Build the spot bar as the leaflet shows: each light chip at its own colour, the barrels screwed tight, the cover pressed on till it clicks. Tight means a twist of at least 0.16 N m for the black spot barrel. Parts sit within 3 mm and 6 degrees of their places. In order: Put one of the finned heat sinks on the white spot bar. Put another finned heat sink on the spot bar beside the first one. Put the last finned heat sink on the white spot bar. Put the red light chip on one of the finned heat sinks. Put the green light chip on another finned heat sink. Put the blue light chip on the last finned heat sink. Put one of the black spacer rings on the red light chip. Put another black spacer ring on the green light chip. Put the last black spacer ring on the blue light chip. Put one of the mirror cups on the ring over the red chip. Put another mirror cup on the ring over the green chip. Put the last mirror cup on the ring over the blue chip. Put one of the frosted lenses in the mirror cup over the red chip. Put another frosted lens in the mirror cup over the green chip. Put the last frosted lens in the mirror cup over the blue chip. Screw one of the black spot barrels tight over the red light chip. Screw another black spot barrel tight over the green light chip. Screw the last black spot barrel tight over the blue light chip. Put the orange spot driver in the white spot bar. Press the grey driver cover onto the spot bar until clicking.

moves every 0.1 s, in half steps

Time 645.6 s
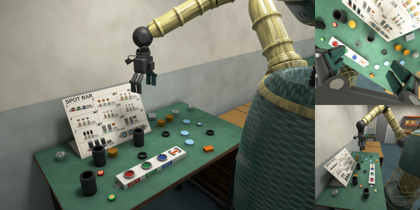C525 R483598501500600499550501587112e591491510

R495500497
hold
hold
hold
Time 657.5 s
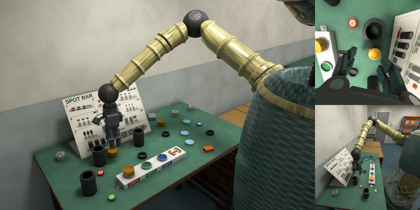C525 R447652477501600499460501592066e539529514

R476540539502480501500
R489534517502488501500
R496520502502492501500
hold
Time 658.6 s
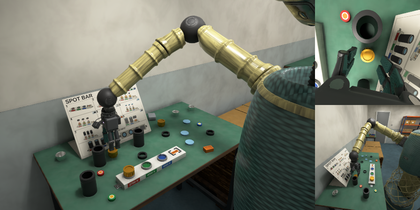C525 R443659482500600500450500586066e537535516

hold
hold
R502514501e498512506
R501530503
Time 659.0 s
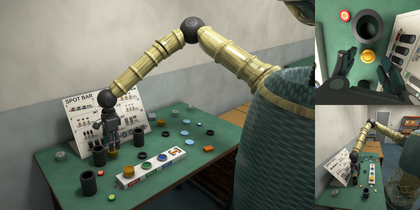C525 R443660482500600500450500586066e536536516

R501542503
R502542501
R501534498
R500522500
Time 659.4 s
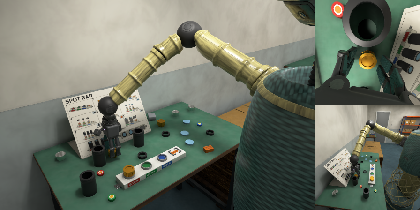C525 R443670483500600500450500586066e533540516

R500512500
hold
R501500498
R501498498500500500472
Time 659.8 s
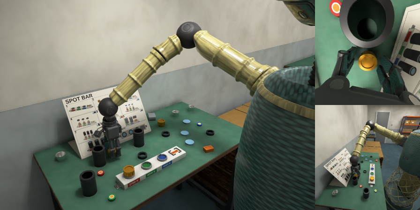C525 R443671483500600500450500586066e533541516

hold
R500500500
hold
R500498500
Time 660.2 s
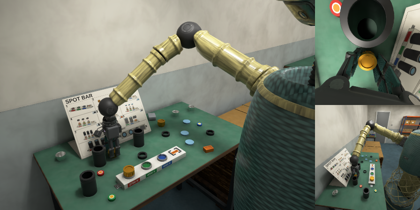C525 R443670483500600500450500586044e533541516

R501482498500502500500e509492504
R505462496500506500493e515480503
R519444486500514500504e524460499
R535434473500524500500
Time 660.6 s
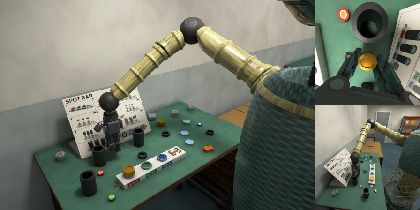C525 R445663481500600500455500589044e536536516

R555438460500530500500
R570448448500532500500e538428482
R579458442498532499500e537432481
R580466440498532499500e533436476
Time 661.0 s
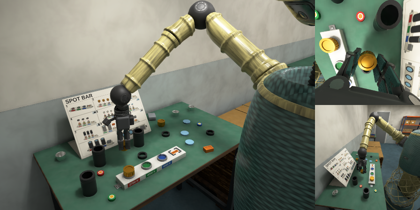C525 R462651469499600500480500598044e544520512

R582474442499532497500e528438468
R583482440499532497500e523442462
R573498445498528499500e510454463
R560514456500524500500e497468465
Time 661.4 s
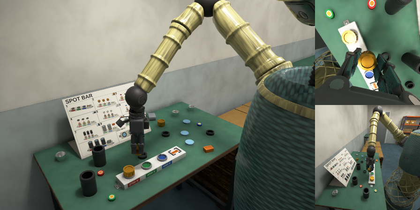C525 R479649457500600500503500600044e549507504

R538524472500518500500
R516526487498510499500
R503516495498506499500
R501508498
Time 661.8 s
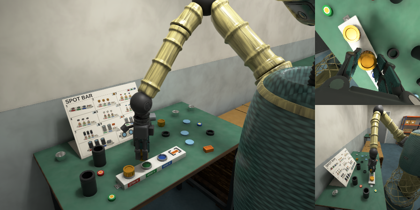C525 R482653454500600500511500599044e546505500

hold
hold
hold
R507504500
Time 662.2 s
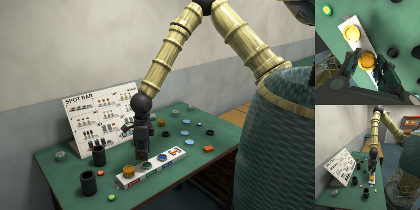C525 R482654454500600500510500599044e546505500

R514508500
R517512499
R513516499
R507518500
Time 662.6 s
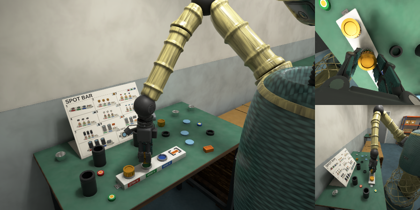C525 R485656454500600500510500599044e545505499

R503520499
R501516498
R500514500
R500514500
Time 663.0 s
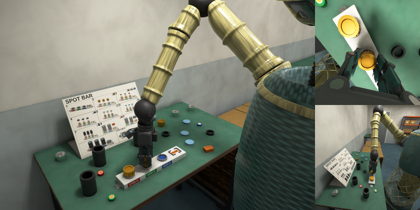C525 R486661454500600500510500599044e543507498

R500514500e491510499
R498512499e491508499
R498510499e491506496
R501506498e494504498
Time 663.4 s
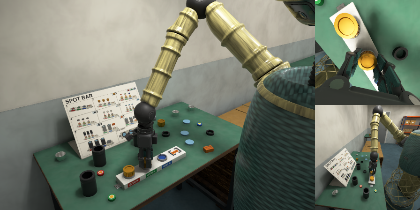C525 R485664454500600500511500599044e540508497

hold
hold
hold
R500502500500500500514
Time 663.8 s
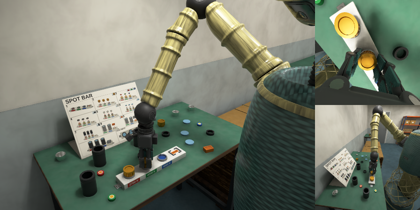C525 R486664454500600500510500599044e540508497

hold
hold
hold
R500488500
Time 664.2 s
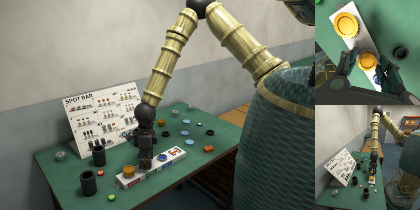C525 R486664454500600500510500599058e540508497

R500472500
R502458508500500500508
R504450522e549482528
R507452548e562490544
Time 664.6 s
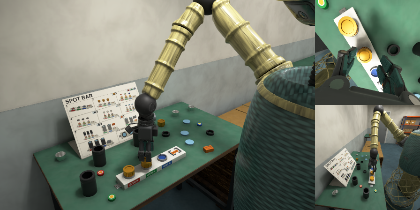C525 R486654458500600500510500599066e548505501

R512462575e572498555
R517476593e573506560
R516484602501500498500e570512561
R515490604e566518556
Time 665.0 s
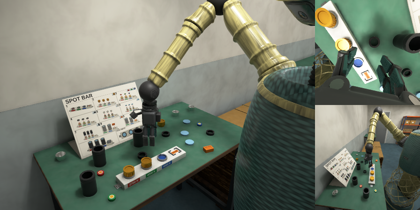C525 R490649479500600499510501599066e564506514

R516496602e564520552
R518498603e560520547
R518500603e558522543
R518502603e556524539
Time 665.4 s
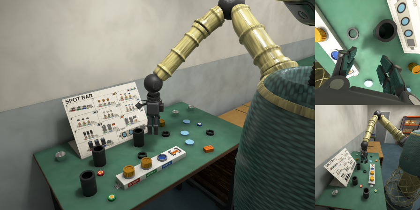C525 R493649499500600499510501599066e578511525

R516500602e555524536
R516500602e552526534
R518500603e548526532
R518502603e545528530
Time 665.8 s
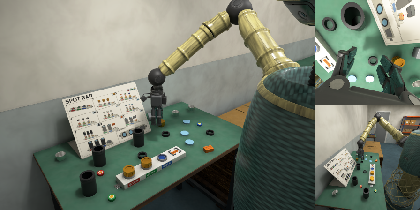C525 R498649524500600499510501599066e591517533

R516502602e540528527
R516508602e534532525
R516512602e529534524
R515522594e519534522
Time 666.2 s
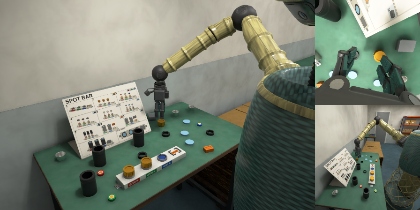C525 R501651544500600499510501599066e600525539

R513530578503500499500e508534520
R510534554
R505532529
R499522512
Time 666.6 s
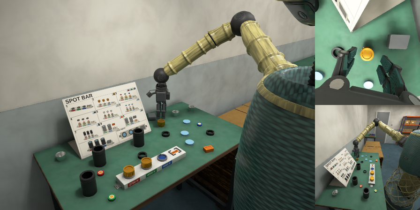C525 R503659558500600499510501599066e600531543

R500508500
hold
hold
hold
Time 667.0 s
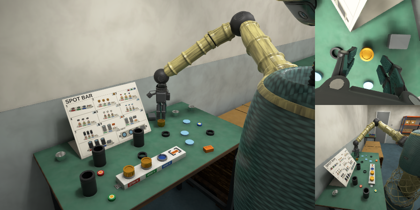C525 R503659558500600500510500599066e600532543

R498516496
R498532496
R499542497
R499542497e486522507
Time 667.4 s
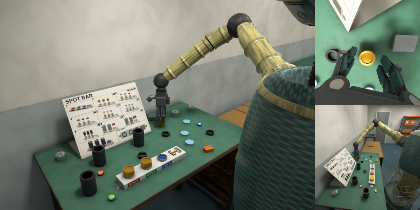C525 R503667557500600500510500599066e597534544

R499534497
R500522500
R500510500
hold
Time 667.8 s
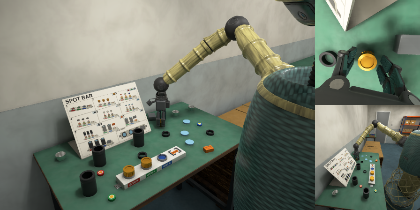C525 R503671557500600500510500599066e595537545

hold
R499498497500500500472
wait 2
R500498500
hold
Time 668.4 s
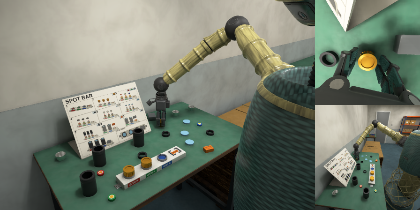C525 R503671557500600500510500599058e595537544

hold
hold
hold
R499496497500500500493
R499482497500500500504
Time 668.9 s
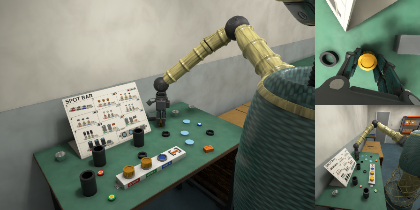C525 R503671557500600500510500599044e595537544

R500462493
R498448467e517470489
R498442438e514460483
R496448416e503454478
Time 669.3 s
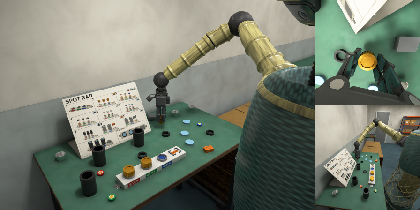C525 R503661550500600500510500599044e598530542

R496458401e493454474
R495470396e484456473
R496476394e478460471
R496478394e474462471
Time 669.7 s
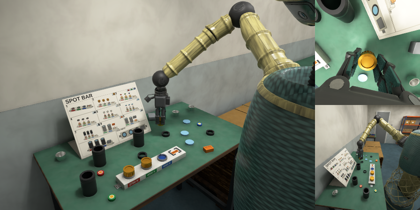C525 R502653528500600500510499599044e594520536

R494480393e469464470
R495482391e464464467
R495484391e462464463
R495486391e461466462
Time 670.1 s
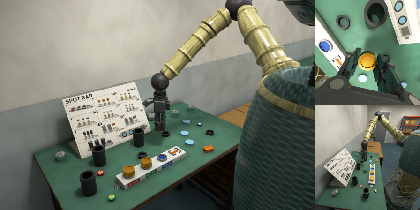C525 R501649505500600501510499599044e586511528

R495486391e456468461
R495490391e449468457
R494498393499500502500e444472454
R495510403
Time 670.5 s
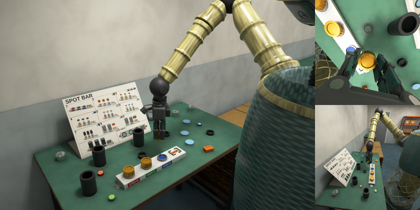C525 R500647484501600501510499599044e575504517

R498520417
R498526448
R498526474
R498516492
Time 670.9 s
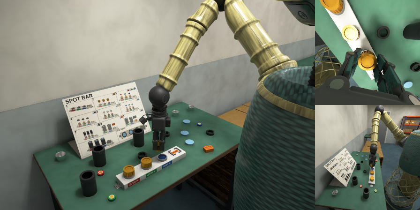C525 R500653469500600501511499599044e563502509

R499508497
hold
hold
hold
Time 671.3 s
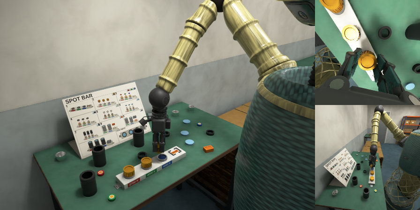C525 R500654468500600500510500599044e562502509

hold
R507502500
R514508497
R517514497e499506504
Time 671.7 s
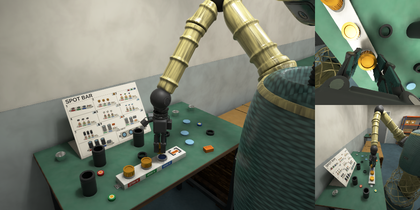C525 R502655468500600500510500599044e562502509

R514518497e494508506
R507518500e488506499
R503518499e485506497
R501516498e485508497
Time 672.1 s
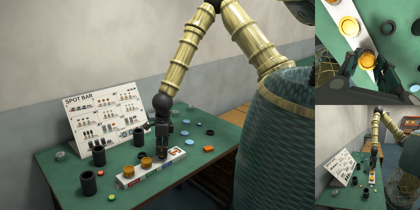C525 R503659468500600500510500599044e560504509

R498514499e488506497
R498514499e488506497
R500512500e489506498
R500512500e489504498
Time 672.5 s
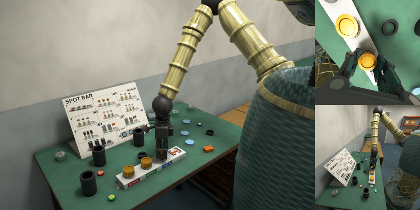C525 R503662468500600500511500599044e557505509

R500512500e488506497
R500508500e492502497
R501502498e498500499
Re498500499
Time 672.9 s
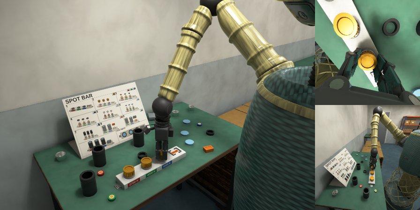C525 R503664468500600500510500599044e556506508

hold
hold
hold
R500502500500500500514
hold
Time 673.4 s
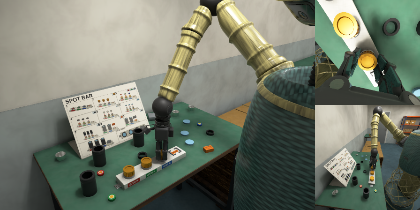C525 R503664468500600500510500599056e555506508

hold
hold
R501488498
R500472500
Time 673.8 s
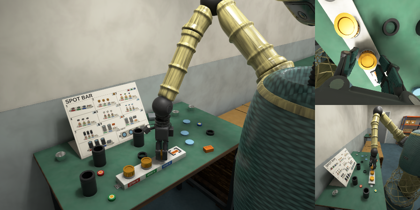C525 R503662468500600500511500599058e556506508

R491458496500504500492
R477448492500512500500
R452454485500522500500
R425470479500528500500e473502482
